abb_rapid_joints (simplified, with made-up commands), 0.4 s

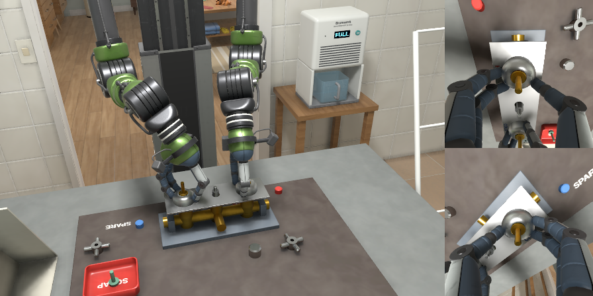R joints -12 12 95 24 -75 142, 572 -74 116, 0 -1 -100, -63 -78 0, 40, tips 0 -31 145, 12 28 147, -12 24 146. L joints -19 11 96 -9 -68 -167, 577 62 115, 0 -1 -100, 99 -11 0, 37, tips 0 27 144, 12 -32 146, -12 -22 145. Torso joints 790. Base. Camera 1346 -132 693, -84 17 -51, 22 98 -4
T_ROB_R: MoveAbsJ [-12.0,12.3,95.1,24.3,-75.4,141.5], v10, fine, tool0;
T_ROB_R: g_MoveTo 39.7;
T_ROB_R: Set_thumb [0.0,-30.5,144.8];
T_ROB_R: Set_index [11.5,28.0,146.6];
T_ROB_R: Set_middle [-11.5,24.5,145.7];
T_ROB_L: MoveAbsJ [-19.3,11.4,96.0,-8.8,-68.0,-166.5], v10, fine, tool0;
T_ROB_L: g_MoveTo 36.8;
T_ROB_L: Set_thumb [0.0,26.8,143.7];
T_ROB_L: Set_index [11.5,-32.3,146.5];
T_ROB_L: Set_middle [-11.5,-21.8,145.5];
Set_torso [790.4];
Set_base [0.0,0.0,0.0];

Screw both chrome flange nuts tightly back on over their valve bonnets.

T_ROB_R: MoveAbsJ [-12.1,12.1,95.5,23.8,-75.3,142.1], v10, fine, tool0;
T_ROB_R: g_MoveTo 47.6;
T_ROB_R: Set_thumb [0.0,-35.3,144.8];
T_ROB_R: Set_index [11.5,32.8,146.7];
T_ROB_R: Set_middle [-11.5,29.2,145.9];
T_ROB_L: MoveAbsJ [-19.3,11.4,95.9,-8.5,-67.8,-166.7], v10, fine, tool0;
T_ROB_L: g_MoveTo 45.2;
T_ROB_L: Set_thumb [0.0,32.1,143.8];
T_ROB_L: Set_index [11.5,-36.6,146.4];
T_ROB_L: Set_middle [-11.5,-26.8,145.7];
Set_base [0.1,0.1,0.0];
